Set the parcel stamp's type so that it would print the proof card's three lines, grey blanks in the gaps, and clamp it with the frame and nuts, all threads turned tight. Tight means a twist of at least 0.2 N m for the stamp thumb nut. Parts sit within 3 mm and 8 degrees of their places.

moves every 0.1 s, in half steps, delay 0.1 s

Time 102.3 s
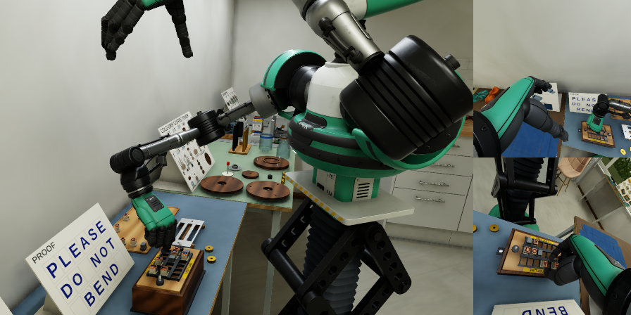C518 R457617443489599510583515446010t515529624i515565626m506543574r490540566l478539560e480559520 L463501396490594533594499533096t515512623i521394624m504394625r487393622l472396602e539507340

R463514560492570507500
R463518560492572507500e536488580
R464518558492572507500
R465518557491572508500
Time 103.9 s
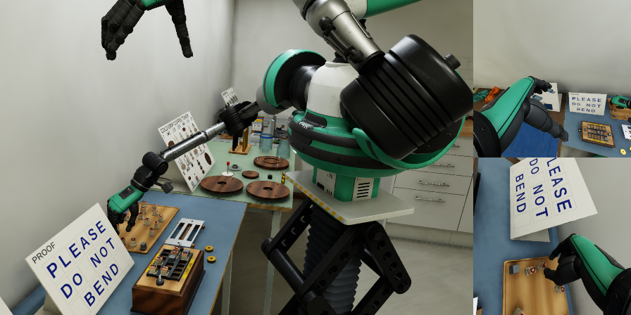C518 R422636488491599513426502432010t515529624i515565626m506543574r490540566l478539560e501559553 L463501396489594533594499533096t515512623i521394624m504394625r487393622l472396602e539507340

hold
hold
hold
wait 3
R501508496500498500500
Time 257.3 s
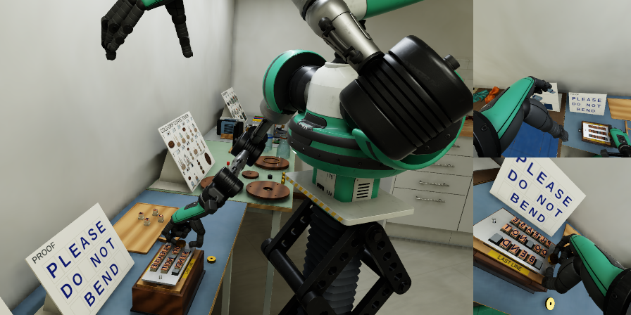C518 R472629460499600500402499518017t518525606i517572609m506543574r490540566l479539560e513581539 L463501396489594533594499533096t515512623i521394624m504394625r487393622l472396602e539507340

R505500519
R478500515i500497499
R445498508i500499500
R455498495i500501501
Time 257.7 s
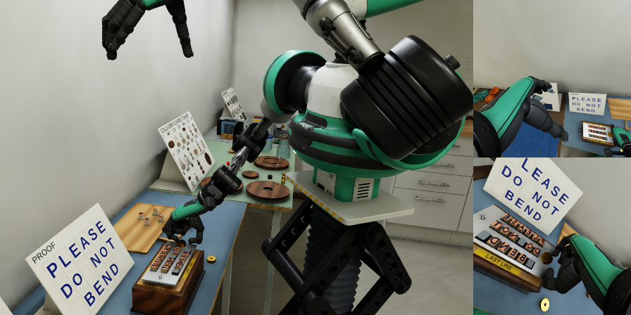C518 R469629464499600500402499518016t517525606i517568607m506543574r490540566l479539560e514579543 L464501396489594533594499533096t515512623i521394624m504394625r487393622l472396602e539507340

R491500480
R504500473
R502498468t506500501
R498498468t509499501
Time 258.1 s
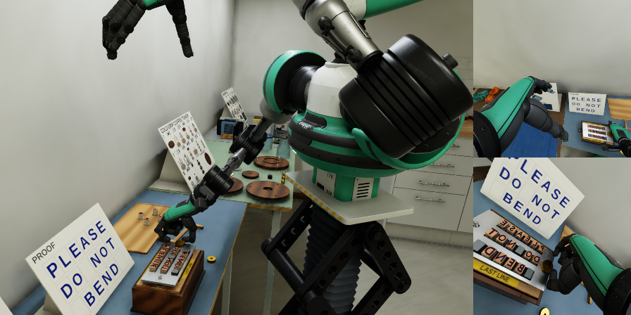C518 R466629462499600501402499518016t509526605i517569608m506543574r490540566l479539560e512579540 L463501397489594533594499533096t515512623i521394624m504394625r487393622l472396602e539507340

R497498465
R521500468t514500501
R544502474t516501500e510512487
R535502497t509501499
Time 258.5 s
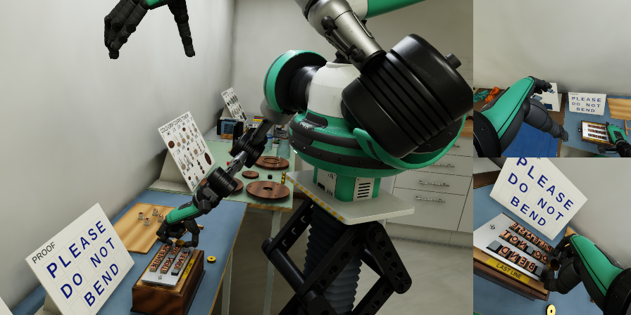C518 R469628457499600500401499517017t517524607i517569608m506543574r490540566l479539560e512581537 L464501396489594533594499534096t515512623i521394624m504394625r487393622l472396602e539507340

R509500520t500500499
R500500528t498500500i500498499
R503500528t496500500
R507500523
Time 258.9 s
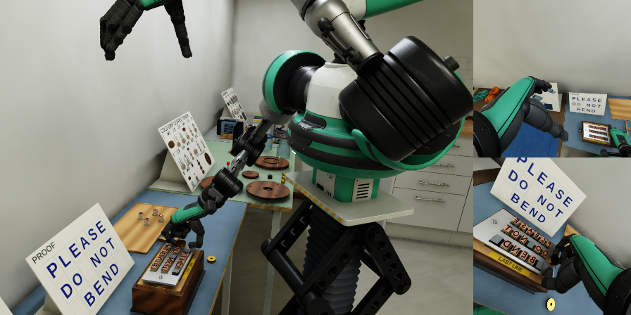C518 R471629460499600500402499518018t518525606i517571608m506543574r490540566l479539560e513580540 L463501396489594533594499533096t515512623i521394624m504394625r487393622l472396602e539507340

R506500518i500497499
R479500514
R444498509
R454498497i500501500
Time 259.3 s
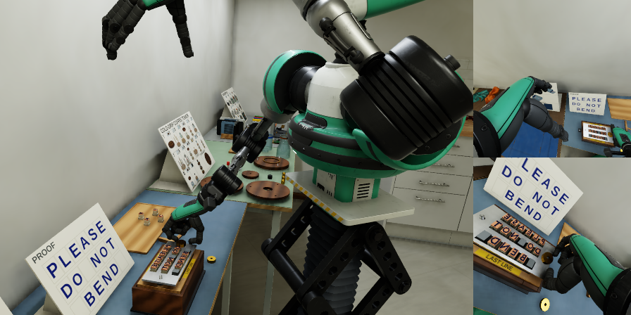C518 R469629463499600500402499518016t517525606i517568607m506543574r490540566l479539560e514579543 L464501396489594533594499533096t515512623i521394624m504394625r487393622l472396602e539507340

R491498480
R504498473
R504498470t506500500
R499498466t509500500
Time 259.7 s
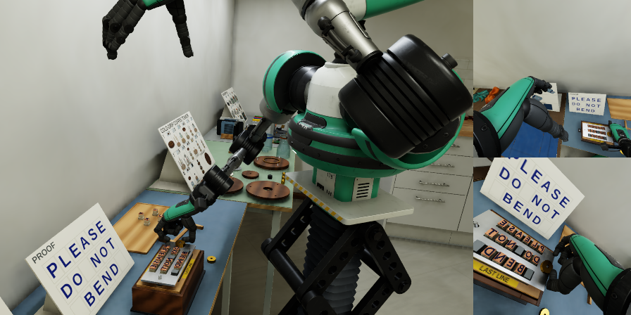C518 R466629462499600501402499518016t509526606i517569607m506543574r490540566l479539560e512580540 L463501397490594533594499533096t515512623i521394624m504394625r487393622l472396602e539507340

R499498463
R521498468e498510480
R544500474t516502499e509510489
R535502497t509502499
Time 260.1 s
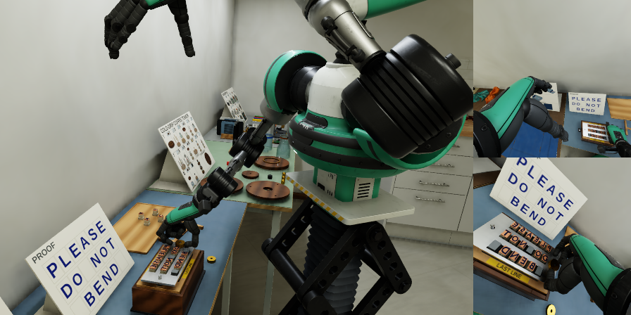C518 R469628457499600500401499517017t517525606i517569607m506543574r490540566l479539560e512581537 L464501396489594533594499534096t515512623i521394624m504394625r487393622l472396602e539507340

R509500520t501500500i500499500
R499500530t497499501
R503500528
R505500517i499497499
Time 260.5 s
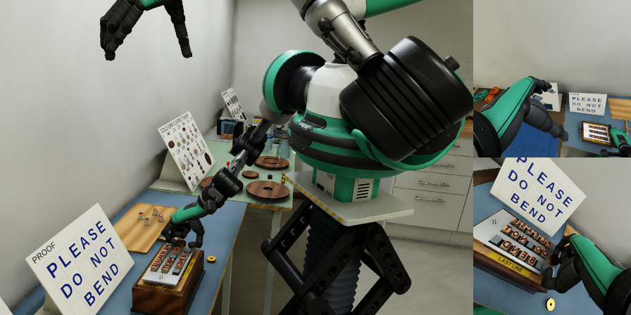C518 R471629460499600500402499518017t519525606i517571608m506543574r490540566l479539560e513581539 L463501396490594533594499534096t515512623i521394624m504394625r487393622l472396602e539507339

Rt499500500
hold
Ri500498500
hold
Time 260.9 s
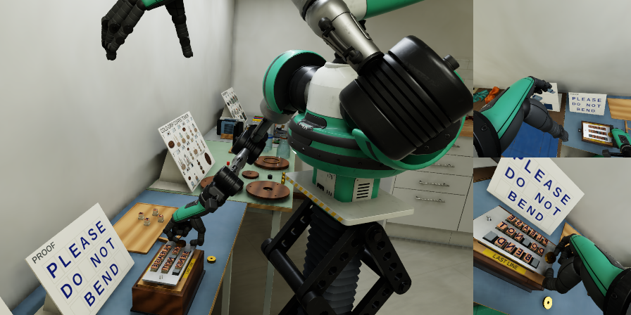C518 R472629461499600500402499518017t517525607i517570608m506543574r490540566l479539560e514580541 L463501396490594533594499533096t515512623i521394624m504394625r487393622l472396602e539507340

R505500507i500497500
R504500514
R477500513
R445498508i500500499
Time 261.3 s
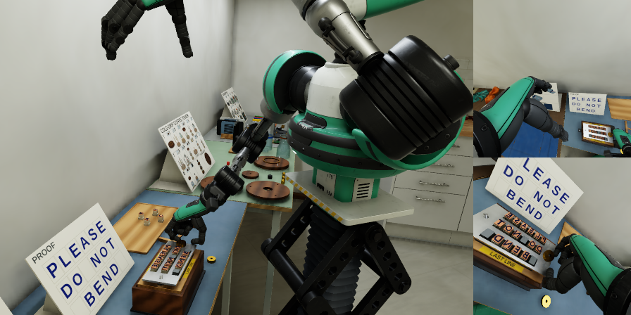C518 R472629463499600500402499518016t517525607i517567608m506543574r490540566l479539560e514579542 L463501396489594533594499533096t515512623i521394624m504394625r487393622l472396602e539507340

R454498497i500501500
R489498481i500502500
R504498473
R501498470t506500499
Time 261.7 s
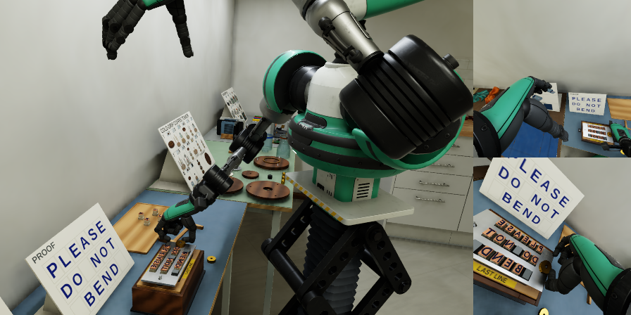C518 R466629463500600501402499518016t511525606i517568608m506543574r490540566l479539560e512579541 L463501397489594533594499533096t515512623i521394624m504394625r487393622l472396602e539507340

R498498468t509500500
R497498465
R506496474499490502500t516500500
R517498485499478502500t519500500e494484521
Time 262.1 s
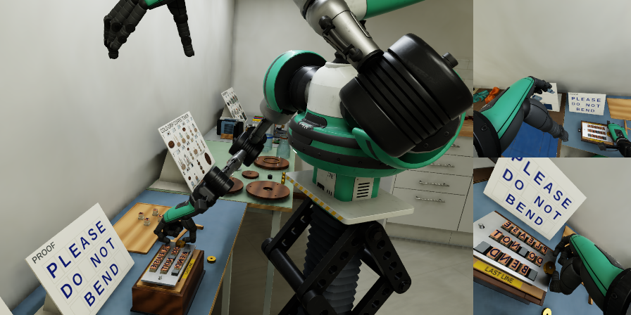C518 R466629460500600501401500516017t506524607i517569608m506543574r490540566l479539560e512580538 L464501398489594533594499533096t515512623i521394624m504394625r487393622l472396602e539507340

R510498500502466501500t515502498
R505500507501456498500t506502498
R501500508500462500500t497500500
R502500507500474500500t493500501
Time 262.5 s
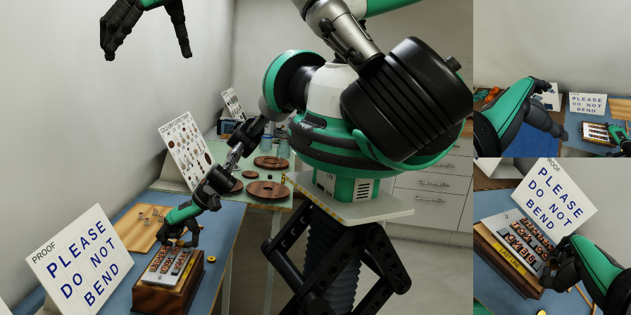C518 R468629459499600501401499489016t525525605i517569608m506543574r490540566l479539560e510575544 L463501395490594533594499534096t515512623i521394624m504394625r487393622l472396602e539507339

hold
R501498498t496500500
Rt498500500
hold
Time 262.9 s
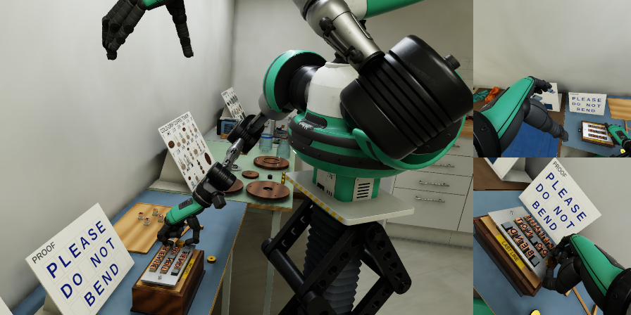C518 R468629459499600501402499481016t517525606i517569608m506543574r490540566l479539560e509572548 L463501396489594533594499533096t515512623i521394624m504394625r487393622l472396602e539507340

Rt500501500i500498500
Rt500505500i500495500
R500500500
Rt500499500i501495500
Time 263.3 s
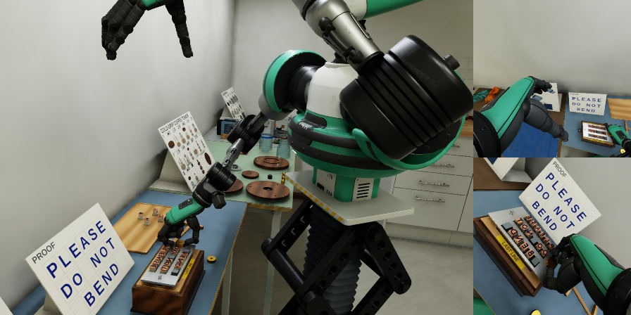C518 R468629459499600501402499482013t517527606i517566608m506543574r490540566l479539560e509572548 L463501396489594533594499533096t515512623i521394624m504394625r487393622l472396602e539507340

Ri500495500
Rt500501499i500498499
Rt501512496i502491495m500500498r500500498l500500498
Rt502521491i503484490m500500497r500500497
